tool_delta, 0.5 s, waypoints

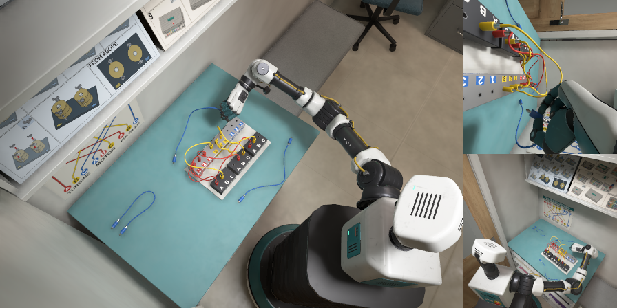R 13 1133 679, -76 64 -8, 1 -11 -99, 2, tips 19 33 107, 19 55 109, 7 45 63, -10 43 56, -22 42 51. Base. Camera 1272, 5 91 41, 100 -5 0

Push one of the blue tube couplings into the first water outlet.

R539525505477484478498t498501497i501494496m500500501r500500500l500500500 B500500500
